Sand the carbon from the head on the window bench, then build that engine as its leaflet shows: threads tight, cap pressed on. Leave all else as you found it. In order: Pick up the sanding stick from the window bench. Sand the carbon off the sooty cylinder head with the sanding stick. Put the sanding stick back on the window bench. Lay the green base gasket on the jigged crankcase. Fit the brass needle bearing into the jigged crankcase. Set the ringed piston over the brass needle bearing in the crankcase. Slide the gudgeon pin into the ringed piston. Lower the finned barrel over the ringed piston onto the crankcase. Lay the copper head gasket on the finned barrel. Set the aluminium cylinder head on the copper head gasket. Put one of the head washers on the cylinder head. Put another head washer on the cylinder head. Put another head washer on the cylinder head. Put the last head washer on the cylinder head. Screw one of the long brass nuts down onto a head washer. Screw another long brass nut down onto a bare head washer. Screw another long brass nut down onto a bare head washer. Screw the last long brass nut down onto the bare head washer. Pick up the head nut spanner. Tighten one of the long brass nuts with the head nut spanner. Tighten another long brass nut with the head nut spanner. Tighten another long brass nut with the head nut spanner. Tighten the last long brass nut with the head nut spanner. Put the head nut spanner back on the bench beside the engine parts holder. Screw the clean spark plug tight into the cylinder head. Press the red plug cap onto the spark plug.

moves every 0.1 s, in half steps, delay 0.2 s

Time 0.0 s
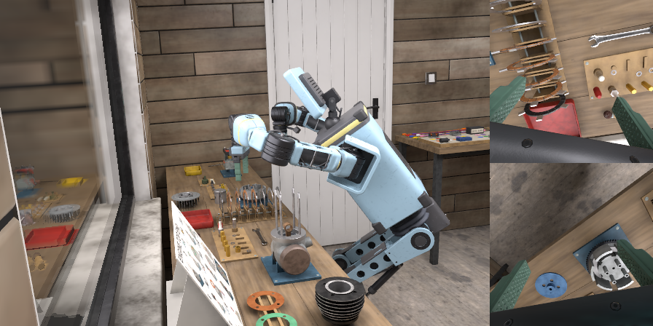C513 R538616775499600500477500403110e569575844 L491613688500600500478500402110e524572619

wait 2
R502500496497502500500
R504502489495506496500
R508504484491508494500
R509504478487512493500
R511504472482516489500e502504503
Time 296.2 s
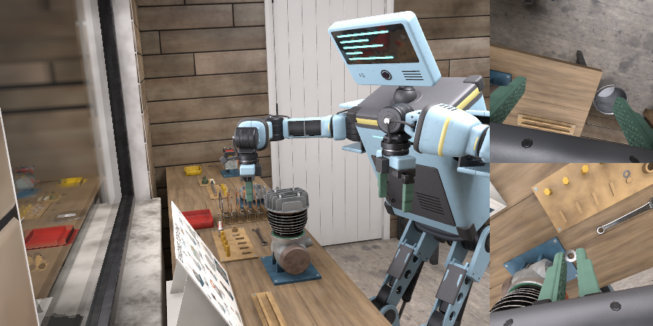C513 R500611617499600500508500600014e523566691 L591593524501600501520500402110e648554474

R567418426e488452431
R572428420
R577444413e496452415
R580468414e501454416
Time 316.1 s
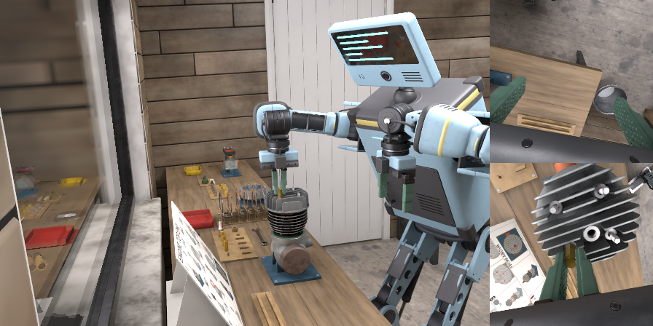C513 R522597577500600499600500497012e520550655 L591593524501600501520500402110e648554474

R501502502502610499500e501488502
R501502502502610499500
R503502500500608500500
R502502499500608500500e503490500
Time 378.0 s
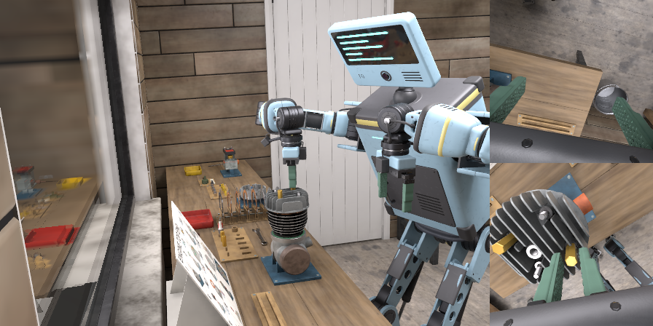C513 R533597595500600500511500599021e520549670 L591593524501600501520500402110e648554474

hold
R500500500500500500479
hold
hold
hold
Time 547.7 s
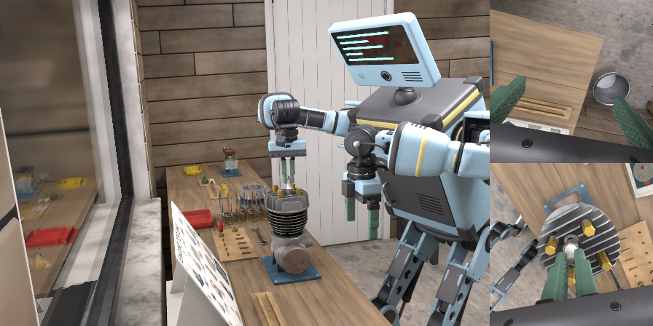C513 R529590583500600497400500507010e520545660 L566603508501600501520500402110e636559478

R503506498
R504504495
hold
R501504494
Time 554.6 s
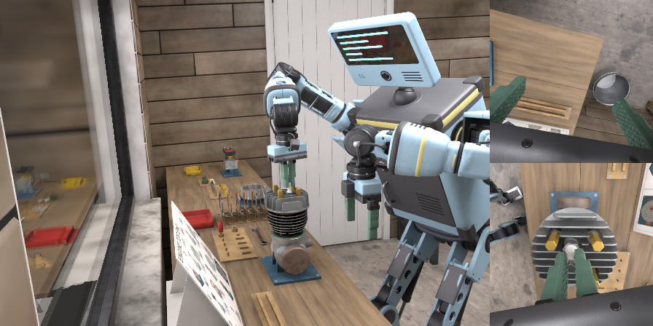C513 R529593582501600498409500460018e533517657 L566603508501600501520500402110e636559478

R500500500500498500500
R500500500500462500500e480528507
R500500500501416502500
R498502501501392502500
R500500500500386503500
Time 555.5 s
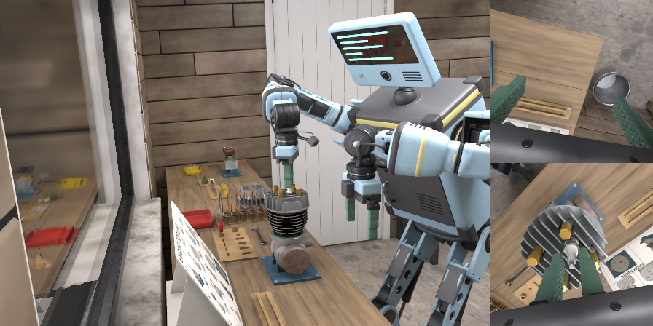C513 R529593582500600500481500402019e528526658 L566603508501600501520500402110e636559478

R500500500500386500500e490522503
R501502502500386500500
R500500500500386500500e492520499
R500502500500386500500
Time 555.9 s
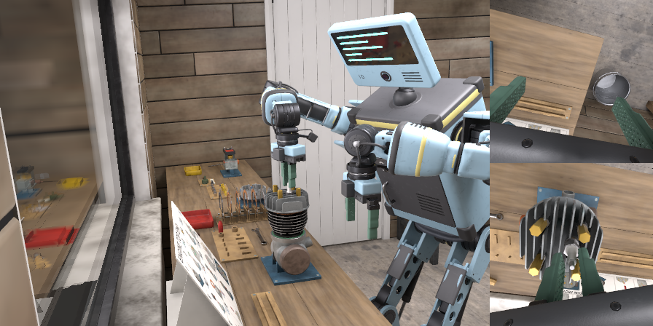C513 R529593582500600499563500422019e525532659 L566603508501600501520500402110e636559478

R500500500501386502500e493520500
R502500499500386500500e494516499
R502500499500386500500
R500500500500386500500e494518499 L500500500
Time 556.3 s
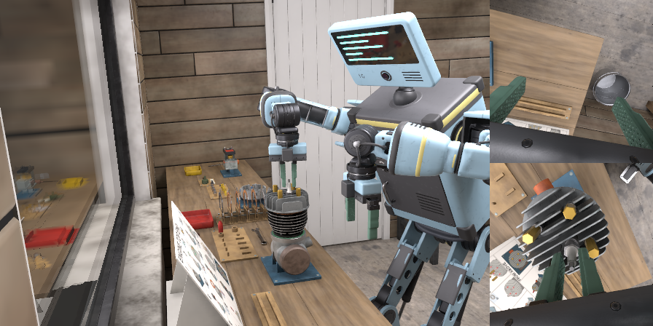C513 R529593582500600500600500498019e523536659 L566603508501600501520500402110e636559478

R498502501500386500500
R500500500500386500500e496514498
R500500500500386500500
R500500500500386500500e496516501
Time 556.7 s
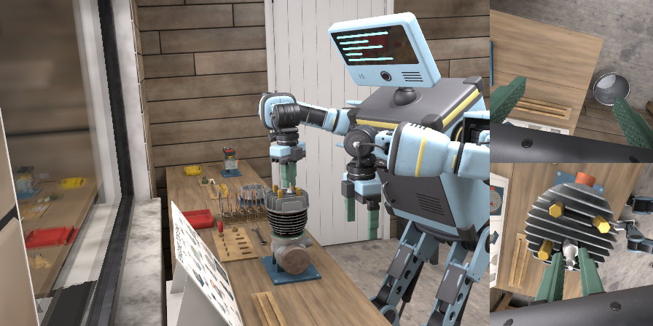C513 R529593582500600500566500575019e522541659 L566603508501600501520500402110e636559478

R500502500500390500500e498506501
R500500500498394501500e500500500
R500500500498394501500
R500500500500388500500e497512502
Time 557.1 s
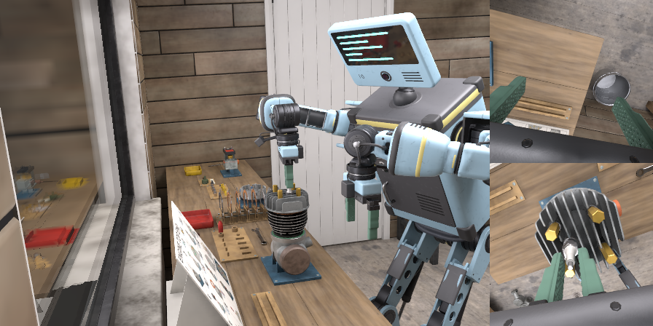C513 R529593582500600500487500599019e521543659 L566603508501600501520500402110e636559478

R500500500500386500500
R500498500500388500500e497512500
R500500500500416500500
R500500500500462500500
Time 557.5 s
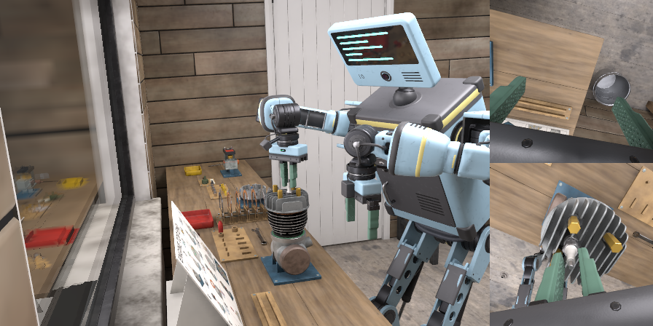C513 R529593582500600499418500557019e521545659 L566603508501600501520500402110e636559478

hold
hold
R500500500500500500481
hold
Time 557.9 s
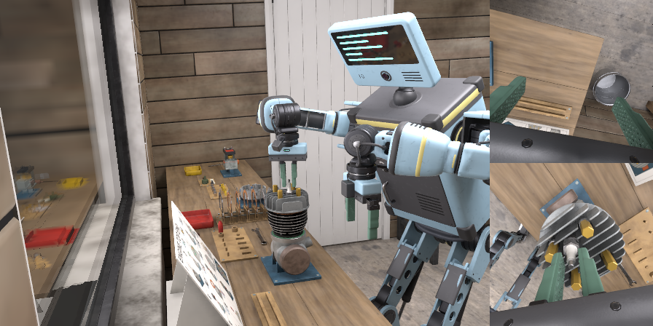C513 R529593582500600500402500522019e520547659 L566603508501600501520500402110e636559478

hold
hold
R500500500500512500500
R500500500500554500500
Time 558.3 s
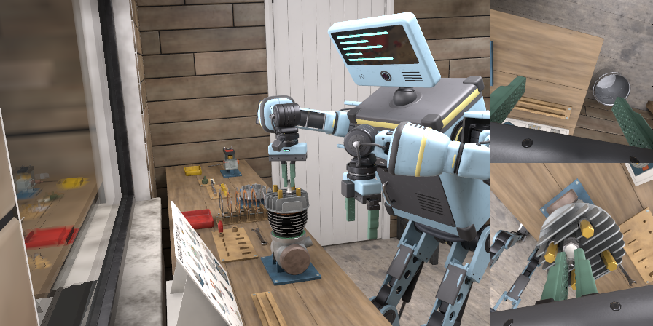C513 R529593582500600500402500522010e520547659 L566603508501600501520500402110e636559478

R500500500500594500500e503488500
R500500500500610500500
R500500500500614500500e505478504
R500500500500614500500
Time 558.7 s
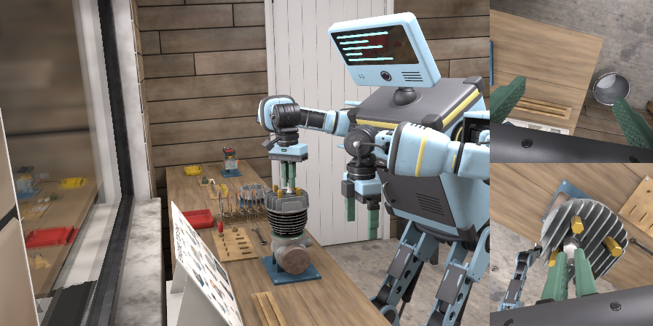C513 R529593582500600500424500565010e521546659 L566603508501600501520500402110e636559478

R498500501500614500500
R498500501500616500500e504484499
R498500501500616500500
R498500501500614500500e506482501
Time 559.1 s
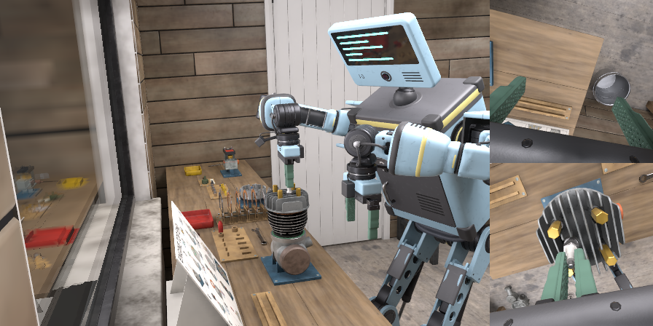C513 R529593582500600499501501600010e521542659 L566603508501600501520500402110e636559478

R498500501500614500500
R500500503500614500500e507478500
R500500503500614500500
R500500503500614500500e507480500
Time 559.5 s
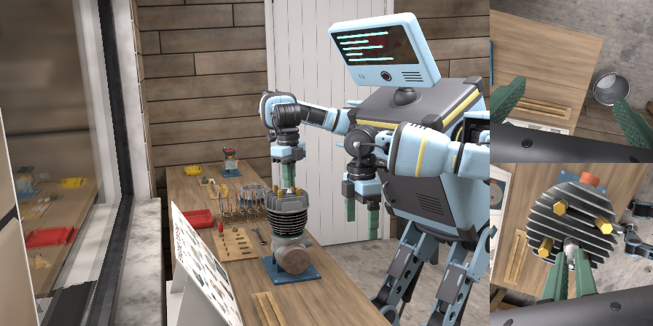C513 R529593582499600499577501564010e522539659 L566603508501600501520500402110e636559478

R500500503500614500500
R500500503500614500500e508478501
R501500504500614500500
R501500504500614500500e510476500
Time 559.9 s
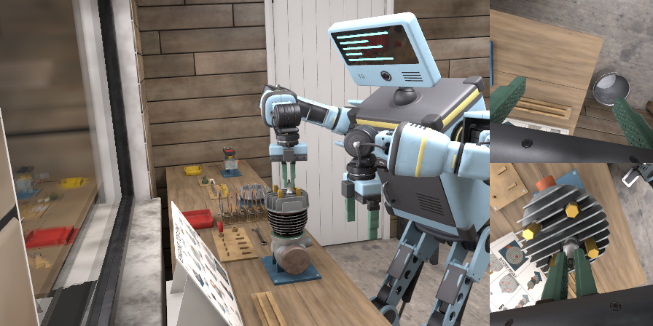C513 R529593582499600499599501483010e524534659 L566603508501600501520500402110e636559478

R502500503500614500500
R502500503500614500500e513472497
R502500503499614498500
R502500503500614500500e515472496
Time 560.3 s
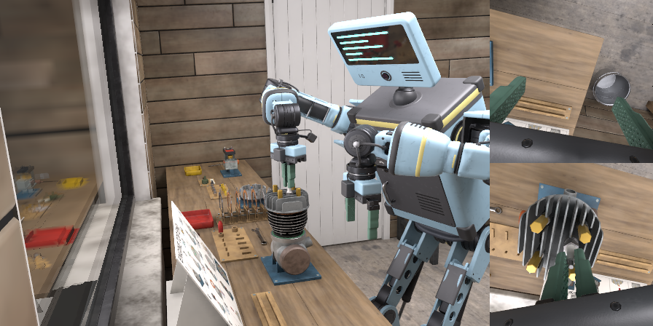C513 R529593582499600500550500414010e526529659 L566603508501600501520500402110e636559478

R502500503502614499500
R503500500500614497500e517472492
R503500500500614500500
R503500500500614500500
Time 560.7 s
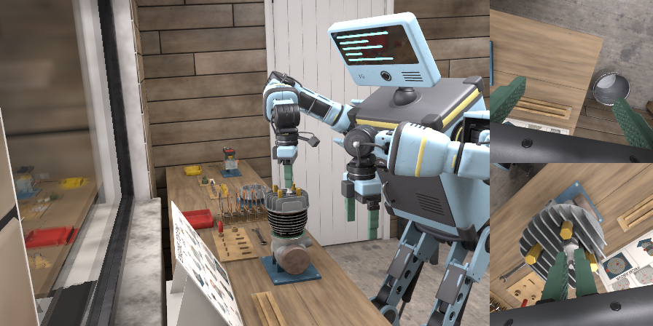C513 R529593582499600500467499406010e529524658 L566603508501600501520500402110e636559478

R503500500500602500500e520472493
R503500500500562500500
hold
hold
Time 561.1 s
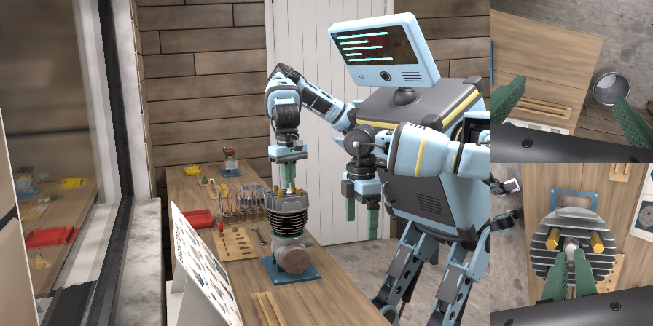C513 R529593582499600500410499456010e533518656 L566603508501600501520500402110e636559478

R502500499500498500510
R502500499500500500509
R500500500500500500500
R500500500500468500500e482524509
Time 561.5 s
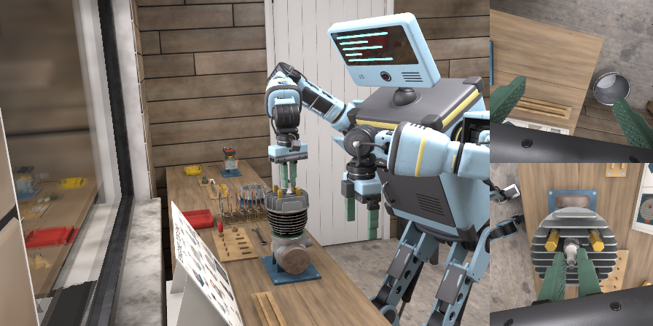C513 R529593582499600500408499460019e534517656 L566603508501600501520500402110e636559478

R500500500500422500500
R498502501500394500500
R498502501500386500500
R500500500500386500500e486526505
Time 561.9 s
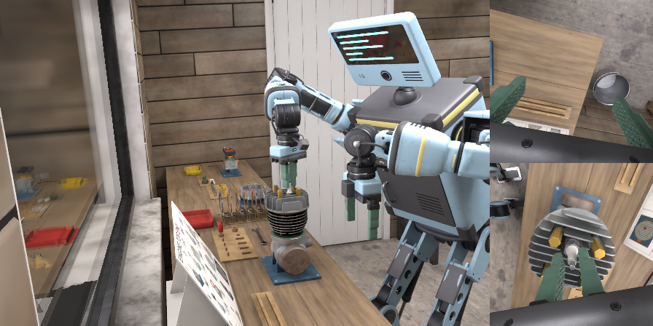C513 R529593582499600500430499429019e530521657 L566603508501600501520500402110e636559478

R500500500500386500500
R500500500500386500500
R500500500500386500500e490522500
R500500500500386500500
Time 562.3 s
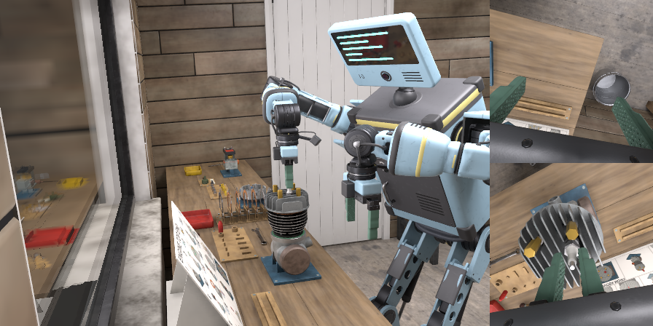C513 R529593582499600499510499400019e527528659 L566603508501600501520500402110e636559478

R500500500501386502500e492520499
R500500500501386502500
R500500500500384500500e493518500
R500502500502384499500
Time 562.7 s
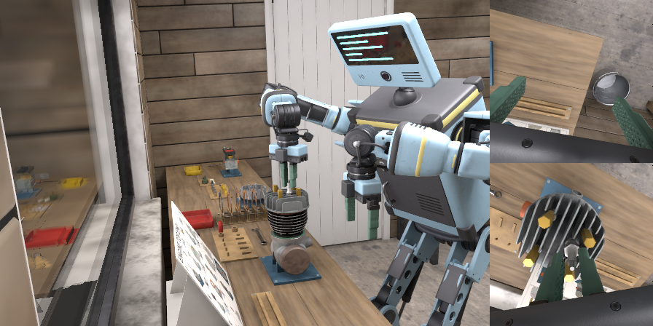C513 R529593582499600500582501443019e524533659 L566603508501600501520500402110e636559478

R500500500500386500500
R500500500500386500500e495516496
R500500500500386500500
R500500500500386500500
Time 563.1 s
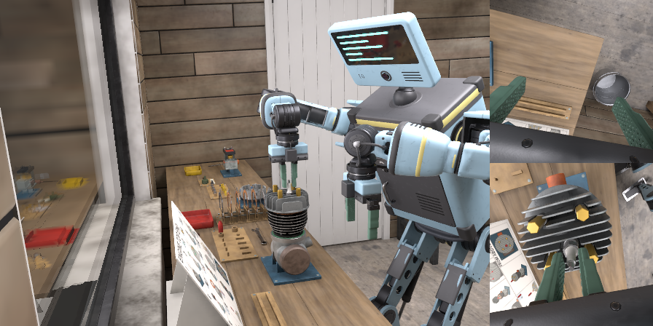C513 R529593582500600500596500526019e523538659 L566603508501600501520500402110e636559478

R500502500500386500500e496514498
R500500500500386500500
R500500500500384500500
R500500500500388500500e497512502
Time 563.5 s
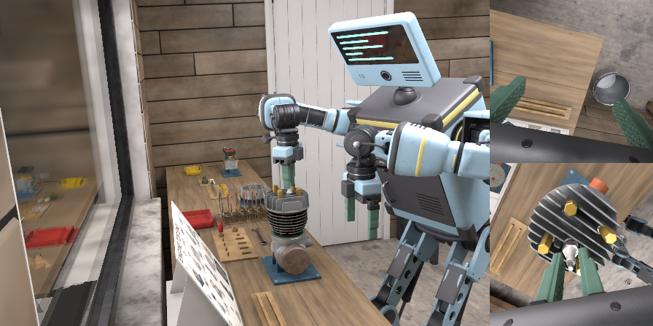C513 R529593582500600500542500591019e522541659 L566603508501600501520500402110e636559478

R500500500498394501500e501496502
R500500500498394501500
R500500500500390500500e498510497
R500500500500386500500
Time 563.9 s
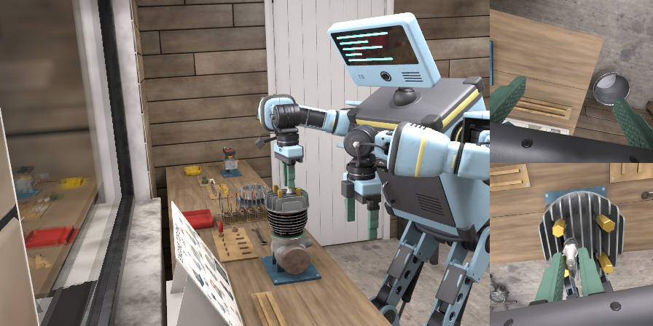C513 R529593582499600499461500592019e521543659 L566603508501600501520500402110e636559478

R500500500500384500500
R500502500501406502500e498512497
R500500500500454500500
R500500500500488500500
